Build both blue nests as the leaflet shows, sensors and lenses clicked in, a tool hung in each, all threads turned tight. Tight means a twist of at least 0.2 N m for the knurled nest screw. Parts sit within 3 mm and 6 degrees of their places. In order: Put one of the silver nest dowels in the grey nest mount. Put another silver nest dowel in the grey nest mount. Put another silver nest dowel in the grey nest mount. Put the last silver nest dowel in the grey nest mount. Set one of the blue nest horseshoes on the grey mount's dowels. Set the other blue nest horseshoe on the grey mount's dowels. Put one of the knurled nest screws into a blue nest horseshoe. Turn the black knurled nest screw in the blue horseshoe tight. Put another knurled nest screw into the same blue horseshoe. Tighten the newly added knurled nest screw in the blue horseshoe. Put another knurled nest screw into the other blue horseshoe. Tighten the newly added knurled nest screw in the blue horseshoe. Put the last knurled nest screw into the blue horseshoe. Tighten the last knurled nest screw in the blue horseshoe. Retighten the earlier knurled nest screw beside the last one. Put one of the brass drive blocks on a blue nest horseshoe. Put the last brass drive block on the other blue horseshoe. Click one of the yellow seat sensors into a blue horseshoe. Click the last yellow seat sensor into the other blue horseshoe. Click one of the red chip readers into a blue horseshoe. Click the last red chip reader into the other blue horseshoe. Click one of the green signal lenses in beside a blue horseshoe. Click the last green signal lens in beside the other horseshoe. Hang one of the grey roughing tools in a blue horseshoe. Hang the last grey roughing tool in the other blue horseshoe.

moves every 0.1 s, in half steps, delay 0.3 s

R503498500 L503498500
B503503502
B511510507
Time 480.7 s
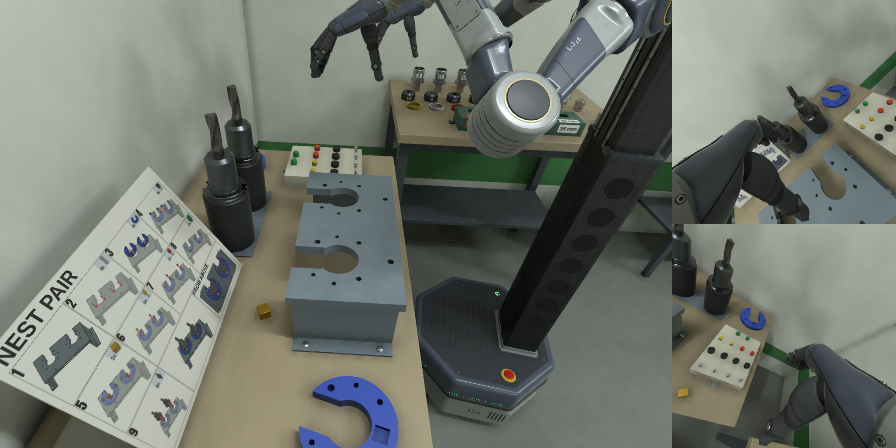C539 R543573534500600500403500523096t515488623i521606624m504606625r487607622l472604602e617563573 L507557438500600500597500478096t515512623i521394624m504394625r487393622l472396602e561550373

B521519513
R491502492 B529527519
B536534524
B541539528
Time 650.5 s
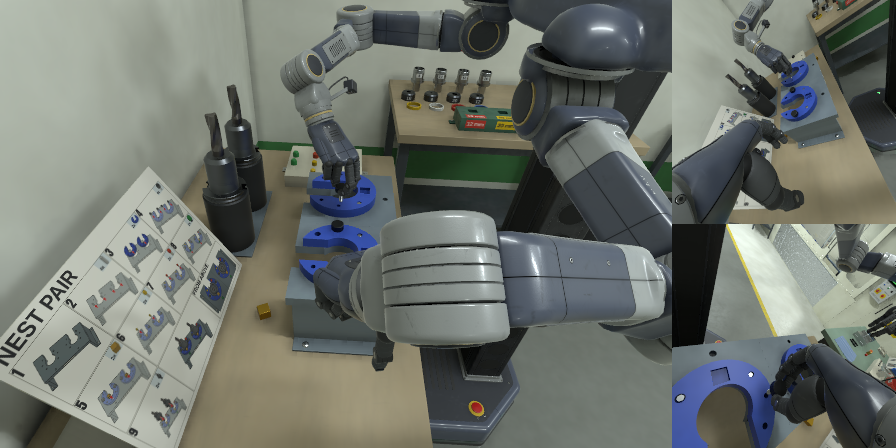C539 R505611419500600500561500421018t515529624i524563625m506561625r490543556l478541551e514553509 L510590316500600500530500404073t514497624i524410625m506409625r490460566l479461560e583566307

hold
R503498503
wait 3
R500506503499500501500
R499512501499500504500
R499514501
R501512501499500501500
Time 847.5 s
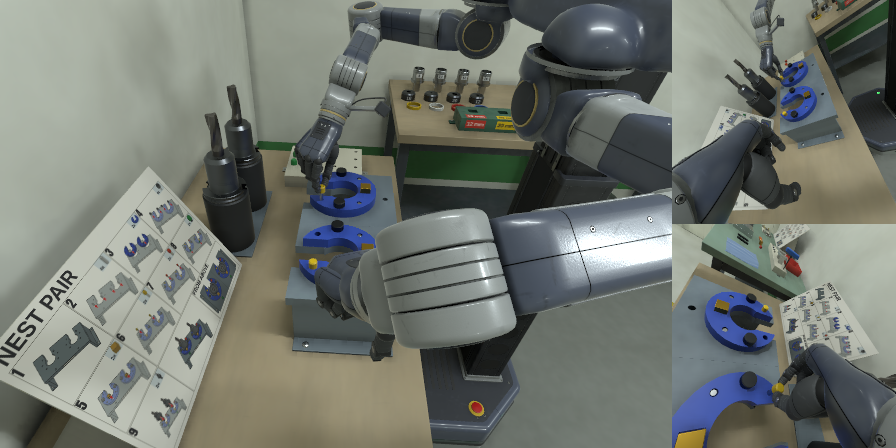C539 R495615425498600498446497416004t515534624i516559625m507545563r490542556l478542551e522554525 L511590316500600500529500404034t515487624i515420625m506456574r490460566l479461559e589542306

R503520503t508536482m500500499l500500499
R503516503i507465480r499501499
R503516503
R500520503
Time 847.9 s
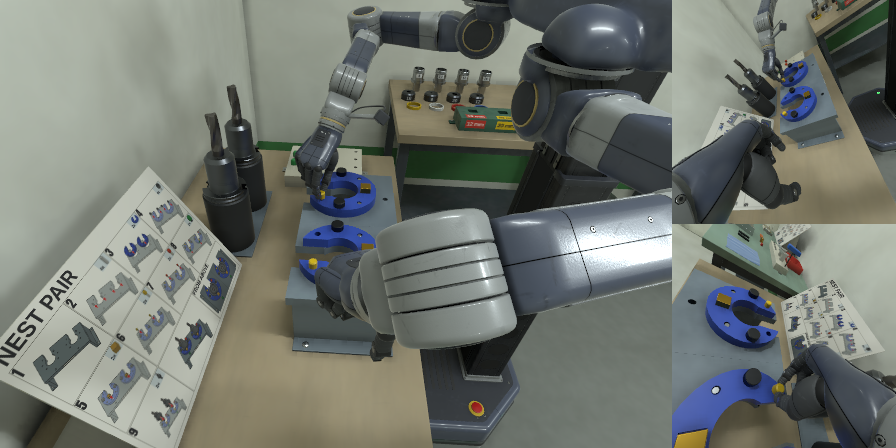C539 R495620425498600498446498416002t513534624i516558625m507545564r490542556l479542552e522557525 L511590316500600500529500404034t515487624i515420625m506456574r490460566l479461559e589542306

R500520503e497504494
Rt506536482
R500510503
R501502504
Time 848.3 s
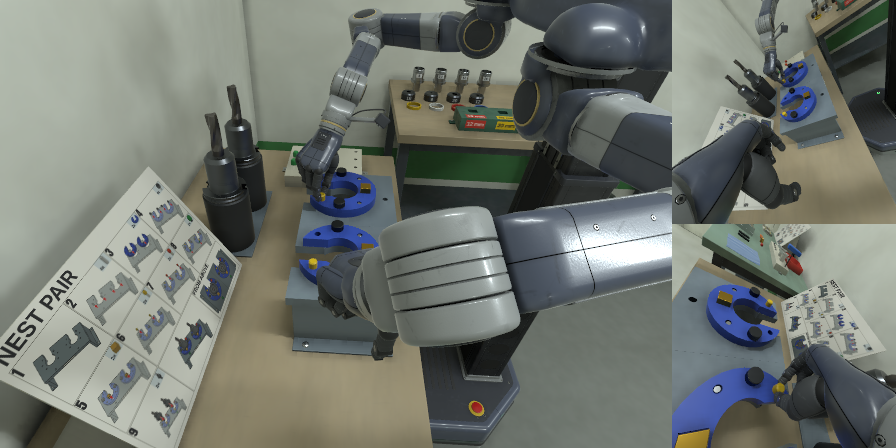C539 R495621425497600497446496416002t513534624i516558625m507545563r490543556l478542551e522558525 L511590316500600500529500404034t515487624i515420625m506456574r490460566l479461559e589542306

R501496504
R501490504
R501488504
hold
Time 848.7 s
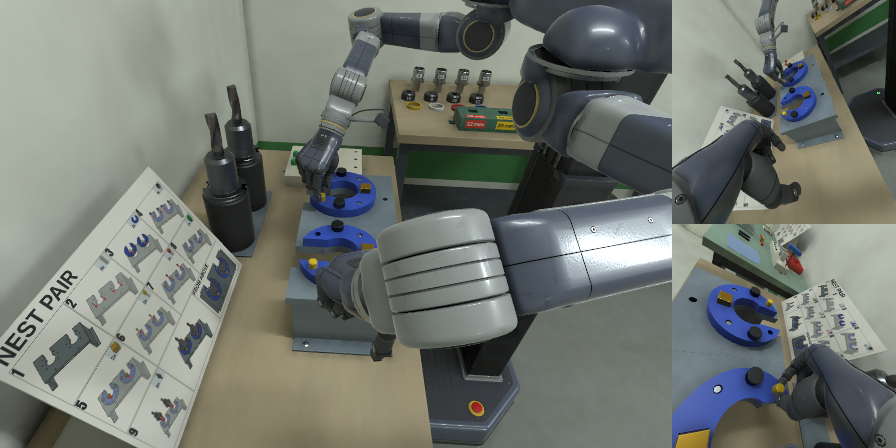C539 R495621425498600498446497416002t513534624i516558625m507545563r490543556l478542551e522558525 L511590316500600500529500404034t515487624i515420625m506456574r490460566l479461559e589542306

R501490501
hold
hold
hold
Rt503520493i503481492
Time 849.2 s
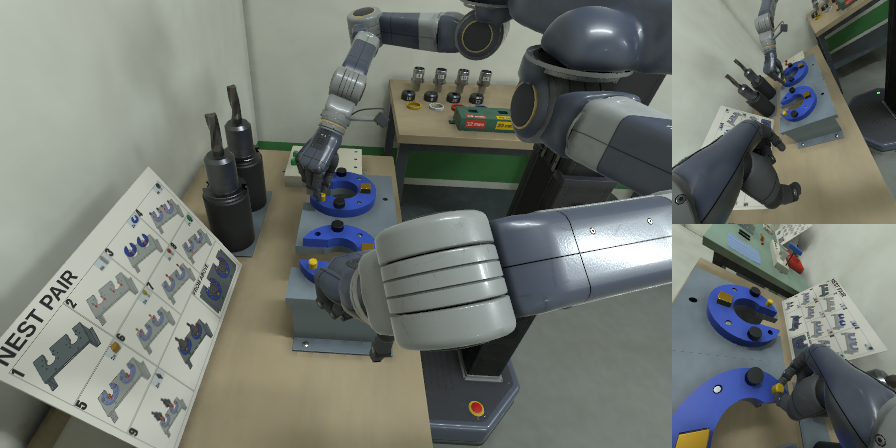C539 R495620425498600498446498416002t513534624i516558625m507545563r490543556l478542551e522557525 L511590316500600500529500404034t515487624i515420625m506456574r490460566l479461559e589542306

Rt500501500i500500501
Rt500499500i500501500
Rt500498500i500503500
R503498503t501497499i500503499
Rt501492500i500508500m500500502r500499502l500499501
Rt501485500i499515500m500497504r501496503l501497503
Rm500500505r500499505l501498505
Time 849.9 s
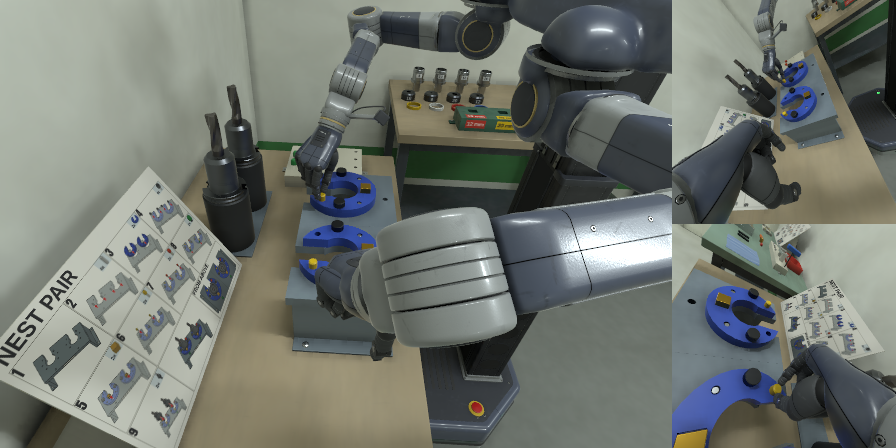C539 R495619425498600498446497416006t513532624i516560626m507545563r490543556l478542551e522557525 L511590316500600500529500404034t515487624i515420625m506456574r490460566l479461559e589542306

Rt501492500m499500506r500499504
Rm499500506r500502505l500500502
Rm500500506r500499505l500501503
Rm500500504
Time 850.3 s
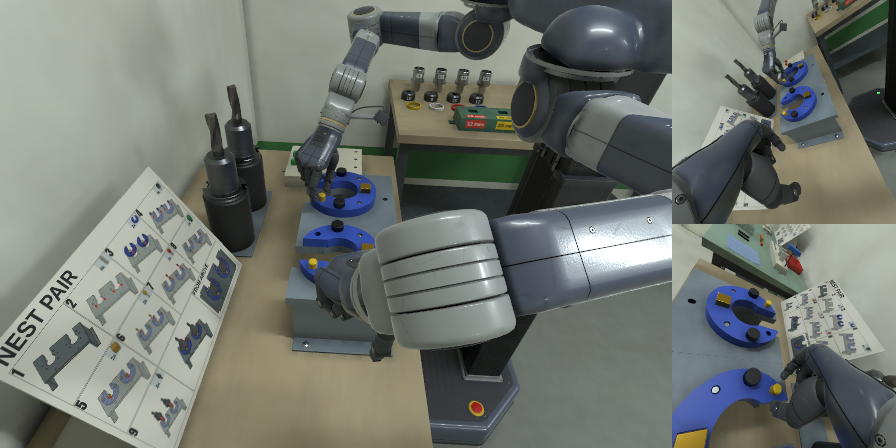C539 R495619425498600498446497416026t514519624i515575625m507544567r490541560l479539554e522557525 L511590316500600500529500404034t515487624i515420625m506456574r490460566l479461559e589542306

Rm500500502r500499503l500500503
hold
R503492503
R503482503
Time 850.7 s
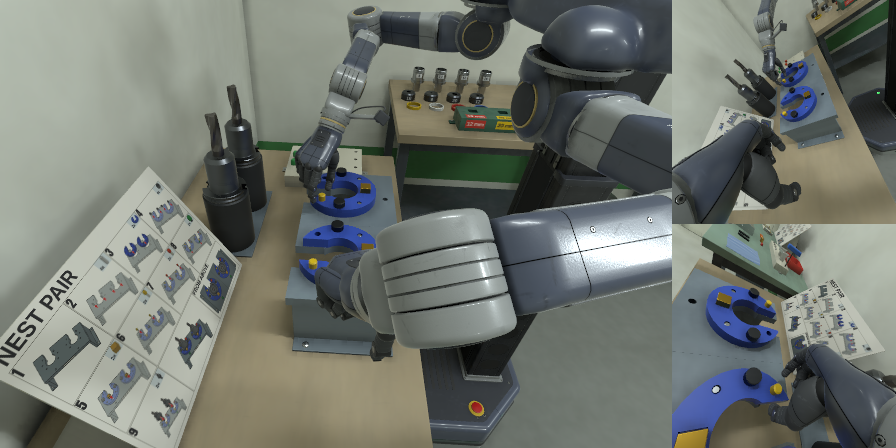C539 R495619425498600498446498416028t515517624i515576625m506544574r490540565l478540558e522557525 L511590316500600500529500404034t515487624i515420625m506456574r490460566l479461559e589542306

R502470513
R499462535e516468527
R497468561
R499486585
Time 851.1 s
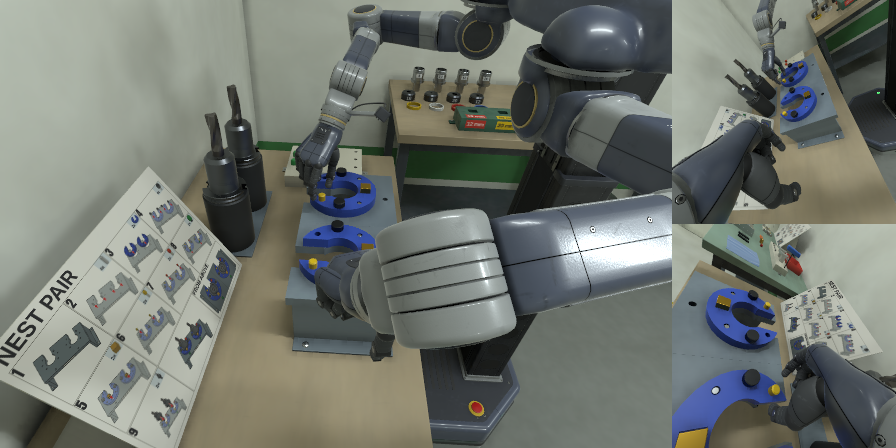C539 R495616426498600498446497416028t515517624i515576625m506544574r490540566l478539559e522555526 L511590316500600500529500404034t515487624i515420625m506456574r490460566l479461559e589542306

R498498598
R496500602e572492567
R496500602501500499500
R495500601
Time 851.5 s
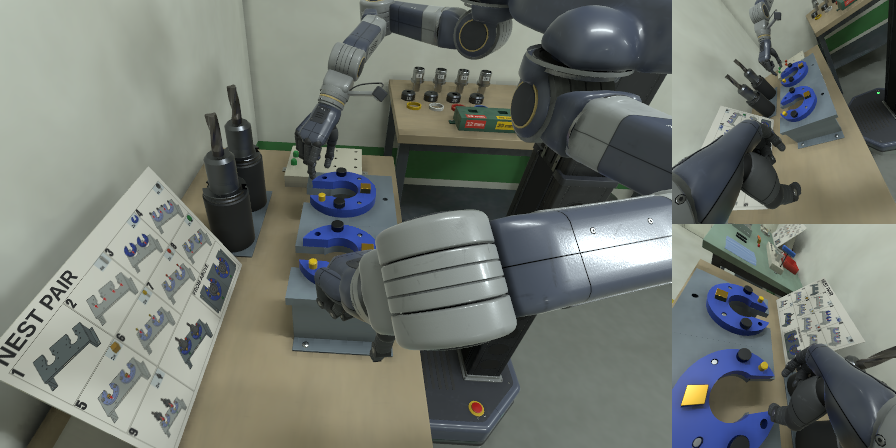C539 R494612440498600498446497416028t515517624i515576625m506544574r490540566l478539559e530551536 L511590316500600500529500404034t515487624i515420625m506456574r490460566l479461559e589542306

R495498601
R496498602e573512534
R495500601e566508527
R495502601501500499500
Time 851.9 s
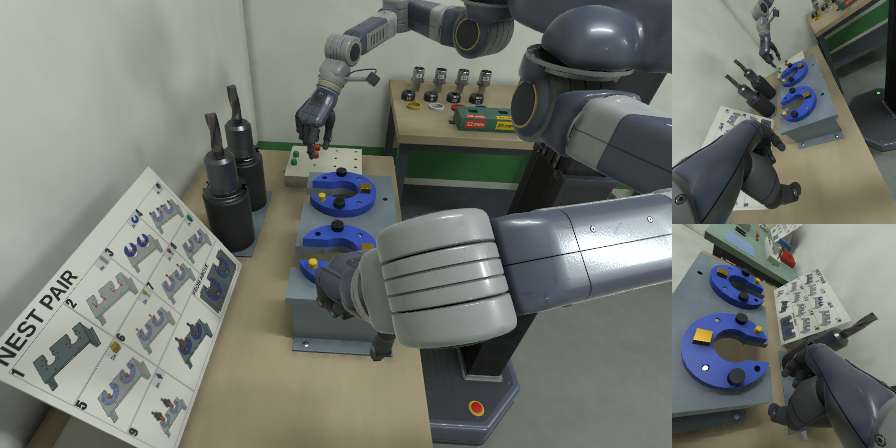C539 R492612465498600499446498416028t515517624i515576625m506544574r490540566l478539559e551552552 L511590316500600500529500404034t515487624i515420625m506456574r490460566l479461559e589542306

R496500602
R495500601e550514512
R496508599e538512506
R498516598e533516504
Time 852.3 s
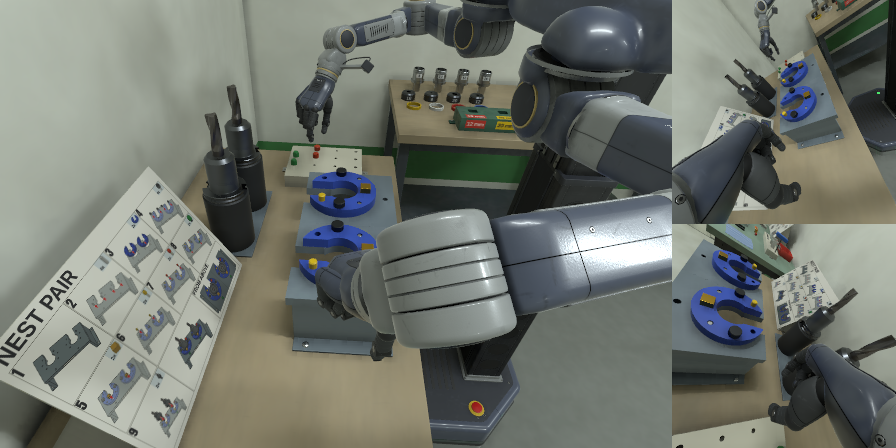C539 R491612485499600499446498416028t515517624i515576625m506544574r490540566l478539559e562554556 L511590316500600500529500404034t515487624i515420625m506456574r490460566l479461559e589542306

R497532592501500499500
R496550582
R496568568
R498582551e501542490
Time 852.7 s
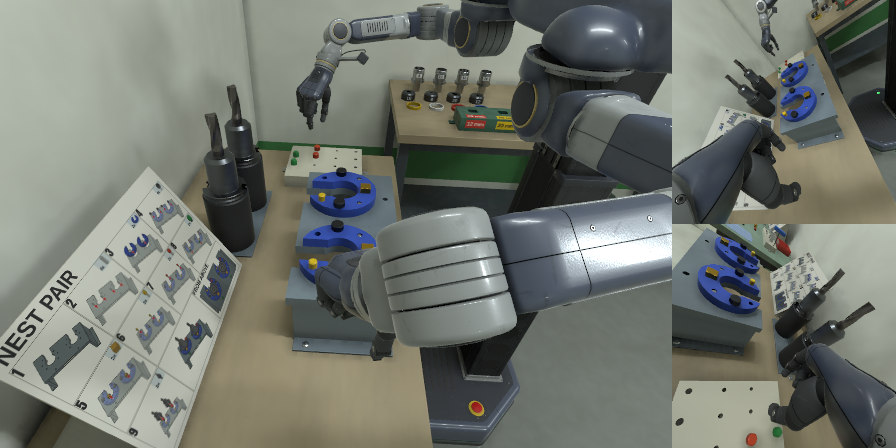C539 R489616509499600499446499416028t515517624i515576625m506544574r490540566l478539559e574560558 L511590316500600500529500404034t515487624i515420625m506456574r490460566l479461559e589542306

R501586534503498500500e494538489
R502584518e493538487
R502568507
R501544501
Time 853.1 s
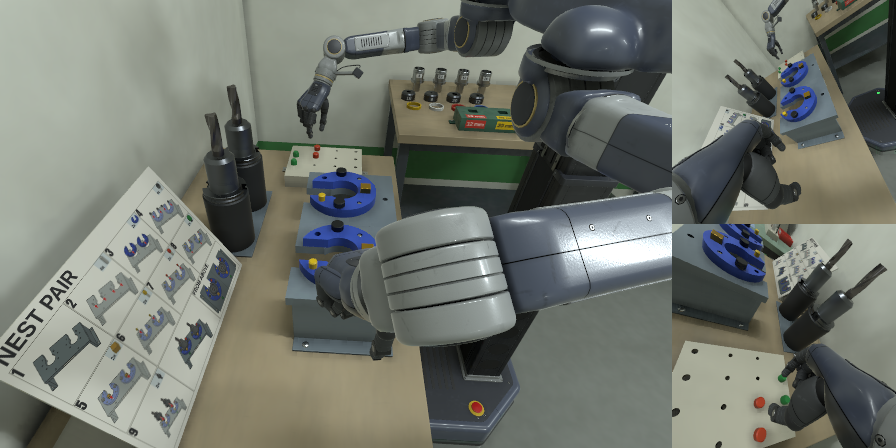C539 R488631520500600499446499416028t515517624i515576625m506544574r490540566l478539559e575567557 L511590317500600500529500404034t515487624i515420625m506456574r490460566l479461559e589542306

R503522500
R503508500
hold
hold
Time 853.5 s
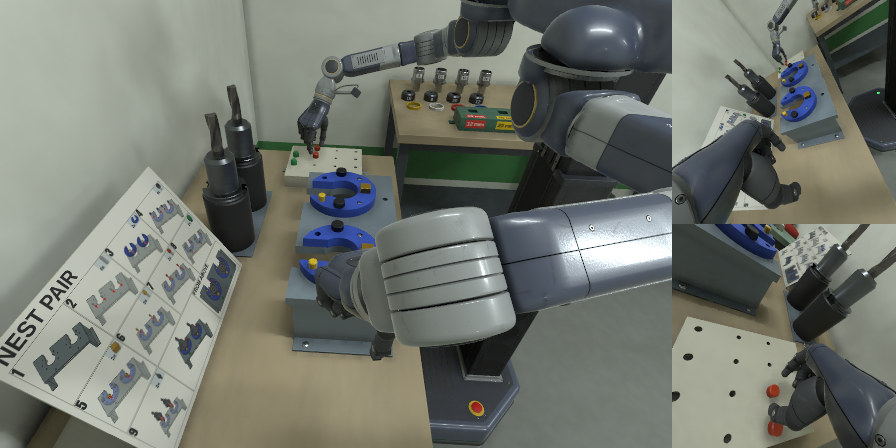C539 R488644522500600500446500416028t515517624i515576625m506544574r490540566l478539559e574575554 L511590316500600500529500404034t515487624i515420625m506456574r490460566l479461559e589542306

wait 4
R500506500t500505500i500495500
R499514499
R499516499i500495500
R500516500t500504500i500495500
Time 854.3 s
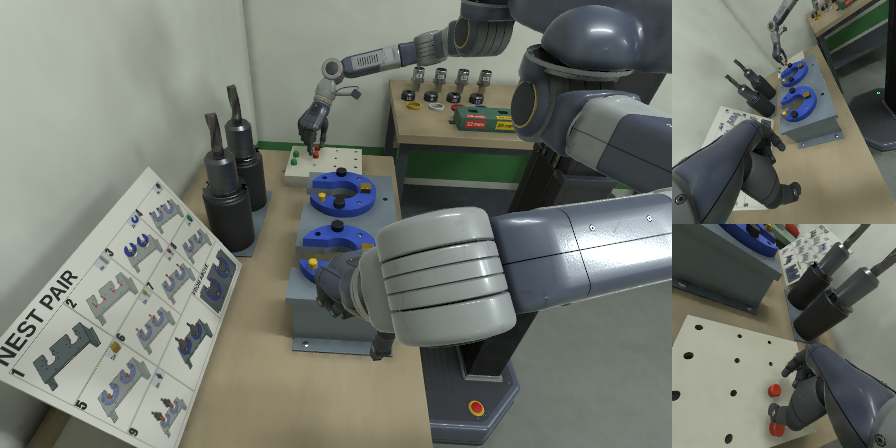C539 R488645522500600500446500416027t515518624i515575625m506544574r490540566l478539559e574576554 L511590316500600500529500404034t515487624i515420625m506456574r490460566l479461559e589542306

R500510500i500495500
Rt500503500i500495500
Rt500503500i500495500
Rt500504500i500495500
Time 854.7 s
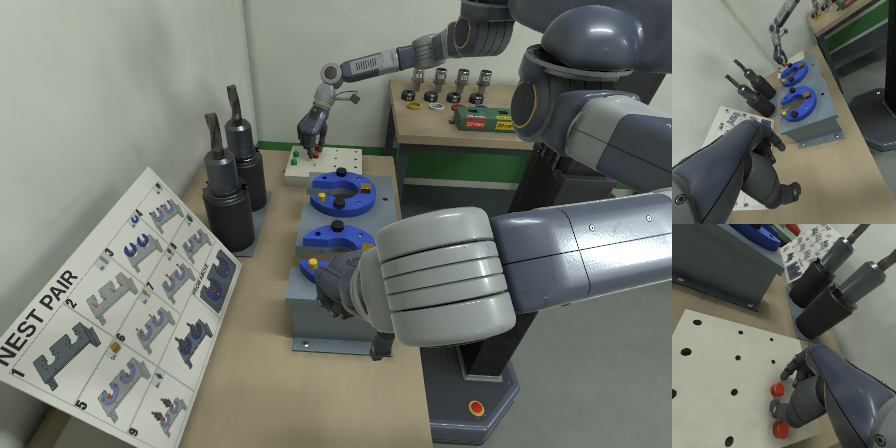C539 R488648521500600500446500416019t515523624i515570626m506543574r490540566l478539559e573577553 L511590316500600500529500404034t515487624i515420625m506456574r490460566l479461559e589542306

Ri500494500
Rt500504500i500494500
Rt500504500i500494500
Rt500504500i500499499
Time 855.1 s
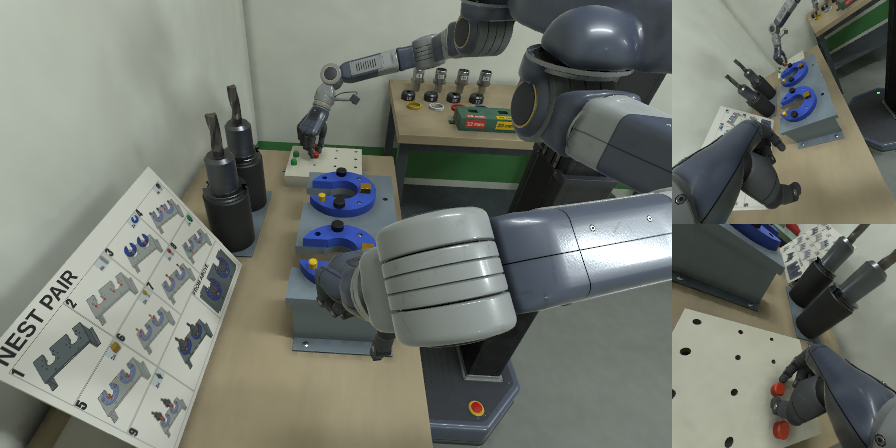C539 R488648522500600500446500416011t515527624i515563626m506543574r490540566l478539559e573578553 L511590316500600500529500404034t515487624i515420625m506456574r490460566l479461559e589542306

Rt500503499i501495498
Rt501509497i502489496m500500498r500500498l501500499
Rt502514496i503484495m500500497r500500497l501501497
Rt502515496i503484495m500500497
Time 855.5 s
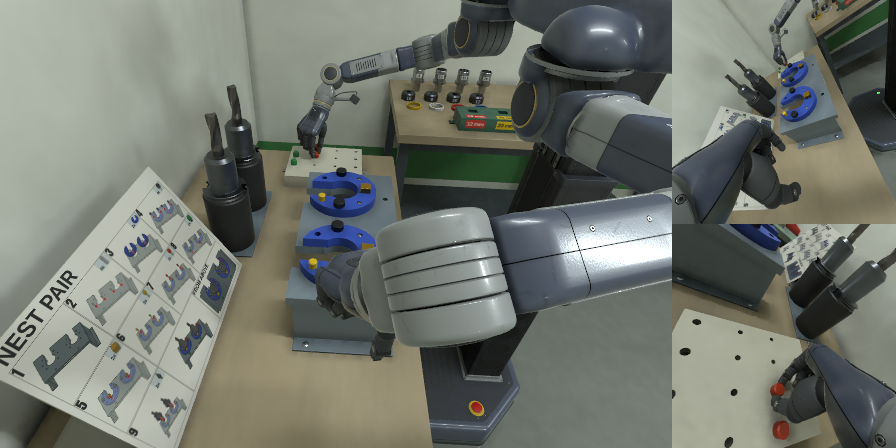C539 R488648522500600500446500416009t515529625i515561625m506544574r490540566l478539559e573578553 L511590316500600500529500404034t515487624i515420625m506456574r490460566l479461559e589542306

Rm500500497r500500497
Rm500500497r500500497l500500498
R503496500m500500497l500500498
R501486501i501484494m500500497r500500497l500500498
